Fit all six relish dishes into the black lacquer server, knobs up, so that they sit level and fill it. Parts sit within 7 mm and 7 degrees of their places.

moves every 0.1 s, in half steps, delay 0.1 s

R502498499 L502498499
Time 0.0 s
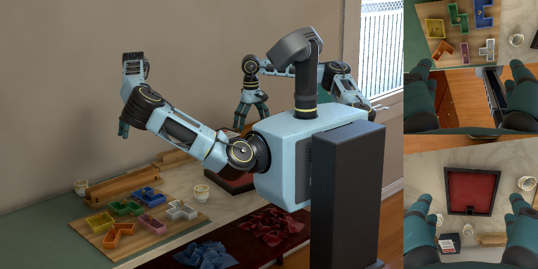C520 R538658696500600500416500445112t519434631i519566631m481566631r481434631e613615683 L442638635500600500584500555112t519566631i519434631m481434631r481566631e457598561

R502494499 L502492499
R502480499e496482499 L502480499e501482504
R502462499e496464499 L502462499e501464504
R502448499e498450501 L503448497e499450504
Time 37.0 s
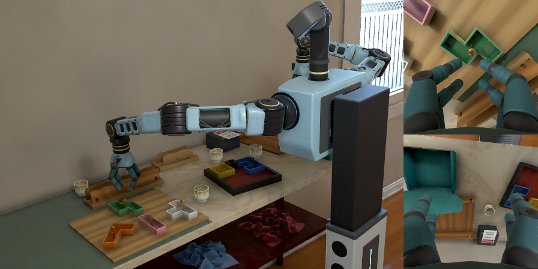C520 R596648750500600500428500430112t519434631i519566631m481566631r481434631e668618744 L420697653501600501402500519025t519521631i519479631m481480631r481520631e475621602

hold
hold
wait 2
L504498501
hold
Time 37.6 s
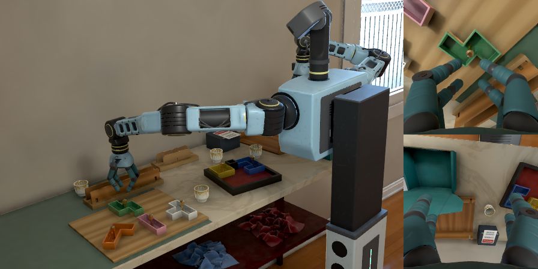C520 R596648750500600500428500430112t519434631i519566631m481566631r481434631e668618744 L419697652500600500402500519025t519521631i519479631m481480631r481520631e475621603

hold
hold
L501514496500498500500
L501528494
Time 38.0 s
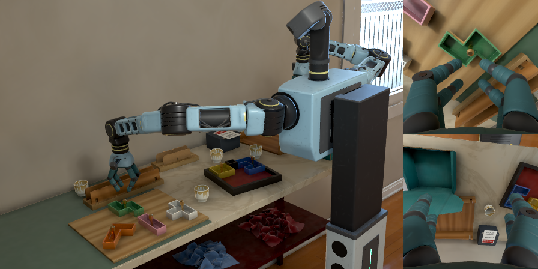C520 R596648750500600500428500430112t519434631i519566631m481566631r481434631e668618744 L420697653500600500402500519025t519521631i519479631m481480631r481520631e475621603

L502546492
L501554494t500495500i500504500m500505500r500495500
L503552495
L503542497t500495500i500504500m500505500r500495500
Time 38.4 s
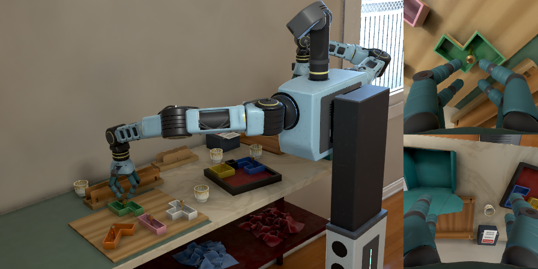C520 R596648750500600500428500430112t519434631i519566631m481566631r481434631e668618744 L419704652500600500402500518021t519518631i519481631m481482631r481518631e475624604

L502526499t500495500i500504500m500505500r500495500
L502514499t500495500i500504500m500505500r500495500
Lt500500499i500504500m500505500r500495500
Lt500501500i500499500m500505500r500495500
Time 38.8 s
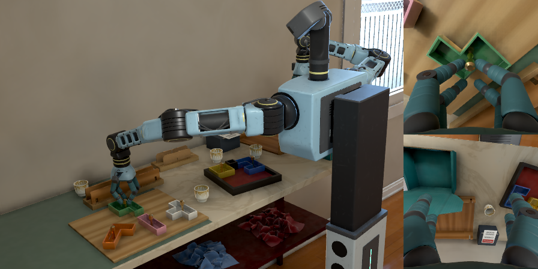C520 R596648750500600500428500430112t519434631i519566631m481566631r481434631e668618744 L420709652500600500402500518012t519513631i519485631m481488631r481513631e475627605

Li500499500m500505500r500495500
Lm500505500r500495500
Lm500505500r500495500
Lt500492497i500513496m500511495r500489495
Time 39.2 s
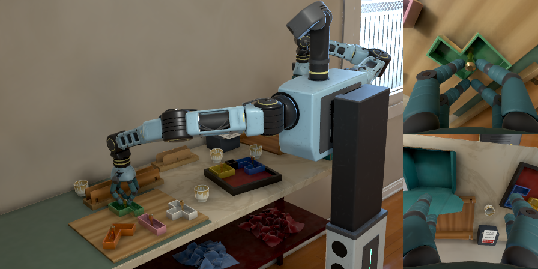C520 R596648750500600500428500430112t519434631i519566631m481566631r481434631e668618744 L420709652500600500402500518014t519514631i519484631m481493631r481507631e475627605

Lt500484493i500525489m500522487r500478487
Lt500497499i500504498m500506497r500494497
L500498498t500490496i500514494m500517492r500484492
Lt500483491i500525486m500527483r500474483
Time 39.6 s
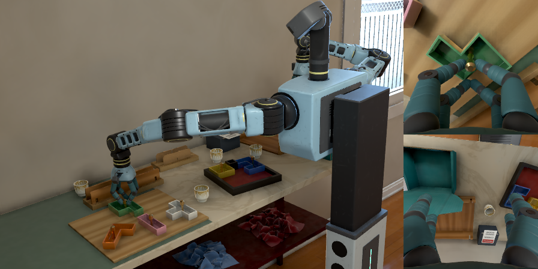C520 R596648750500600500428500430112t519434631i519566631m481566631r481434631e668618744 L420709652500600500402500518011t519513631i519486631m481494631r481506631e475627605

L500494498t500480490i500530483m500530479r500470480
L502486499t500482491
L502468499
L502448499
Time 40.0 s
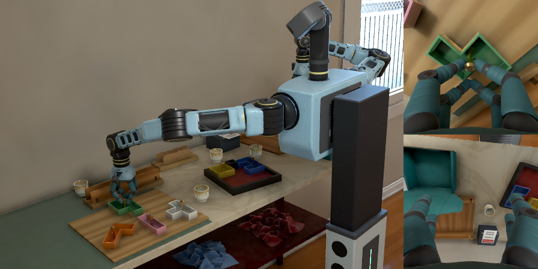C520 R596648750500600500428500430112t519434631i519566631m481566631r481434631e668618744 L419708652500600500402500518009t519511630i519487630m481495631r481505631e475626605

L502422499m500529480
L504406499
L502410499
L502428499
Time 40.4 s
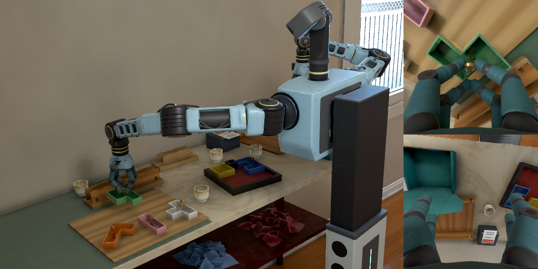C520 R596648750500600500428500430112t519434631i519566631m481566631r481434631e668618744 L419694652500600500402500518009t519511630i519487630m481495631r481505631e475621601

L502458499
L502480499
hold
hold
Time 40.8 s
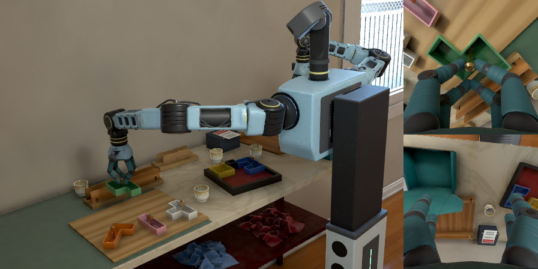C520 R596648750500600500428500430112t519434631i519566631m481566631r481434631e668618744 L419689652500600500402500518009t519511630i519487630m481495631r481505631e475619600

hold
L521498507500506500500
L540498520500516500500
L571498538500530500500e503486488
L594498553500542500500e502484492
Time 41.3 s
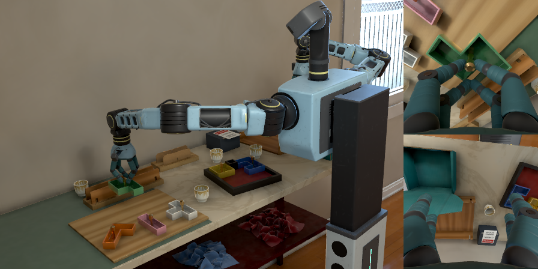C520 R596648750500600500428500430112t519434631i519566631m481566631r481434631e668618744 L424689655500600500403500525009t519511630i519487630m481495631r481505631e475618599

L616498564500550500500e503482495
L629498570500556498500
L636498573499560498500
L638498576499562498500
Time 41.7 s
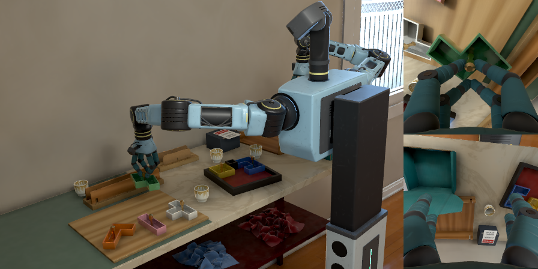C520 R596648750500600500428500430112t519434631i519566631m481566631r481434631e668619744 L442689665499600500413500550009t519511630i519487630m481495631r481505631e476616598

L638498576499562498500
L638498576500560498500
L638498576500560498500e501490562
L638498576500560498500e504488573
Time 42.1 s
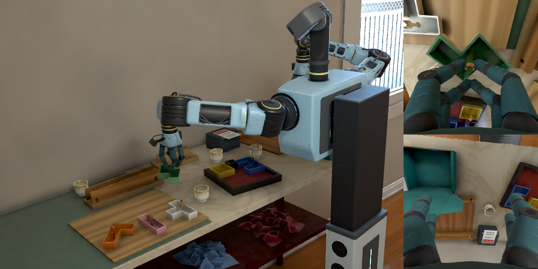C520 R596648750500600500428500430112t519434631i519566631m481566631r481434631e668619744 L467689679500600499439501580009t519511630i519487630m481495631r481505631e475614606

L638498576500562498500e509488587
L638498576500562498500e514488590
L637498578500562498500
L638498576500560498500
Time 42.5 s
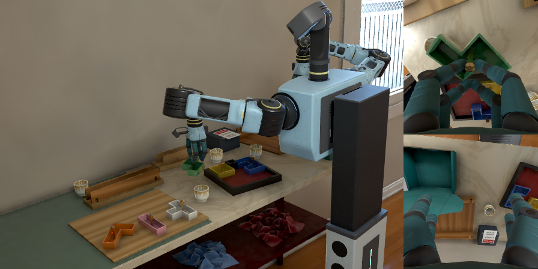C520 R596648751500600500428500430112t519434631i519566631m481566631r481434631e668619744 L487689691500600499467501594009t519511630i519487630m481495631r481505631e477612617

L638500576499560498500
L636500575500560498500
L634504575500560498500
L628512572500558498500
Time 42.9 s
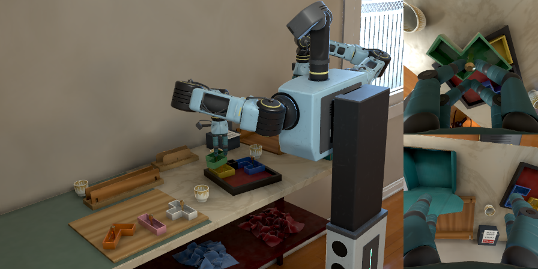C520 R596648751500600500428500430112t519434631i519566631m481566631r481434631e668619744 L513689706500600498506502600009t519511630i519487630m481495631r481505631e484613639

L611526561500550498500
L588540545500538498500
L553548526502524499500
L524546510
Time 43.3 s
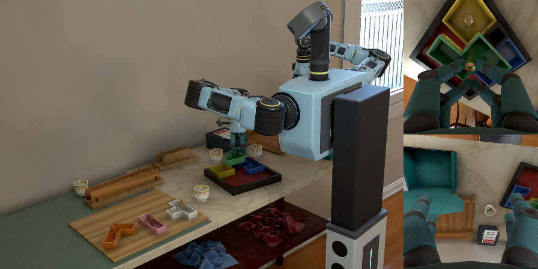C520 R596648751500600500428500430112t519434631i519566631m481566631r481434631e668618744 L529695715500600497531503595009t519511630i519487630m481495631r481505631e493617652

L506532501
hold
hold
hold
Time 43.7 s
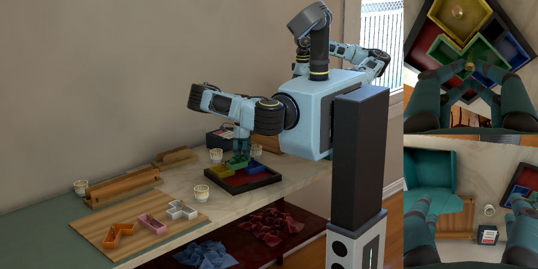C520 R596648751500600500429500430112t519434631i519566631m481566631r481434631e668618744 L529699715500600498533502595009t519511630i519487630m481495631r481505631e494620653

hold
hold
hold
L497498495
hold
